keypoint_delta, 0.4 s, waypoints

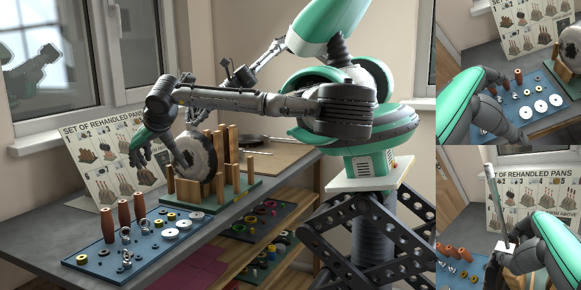R -91 230 1200, -42 71 -57, -83 -3 56, 7, tips 19 31 124, 17 62 125, 6 45 63, -10 42 56, -22 42 51. L -141 258 890, 24 90 35, 83 -1 -55, 96, tips 15 12 123, 21 -106 124, 4 -106 125, -13 -107 122, -28 -104 102. Base. Camera 490, -1 25 97, 100 6 0

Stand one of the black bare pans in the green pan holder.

R499505499496503508508503500t504529488i503472487m500499500r500500500l501499501 L500500501 B500500500
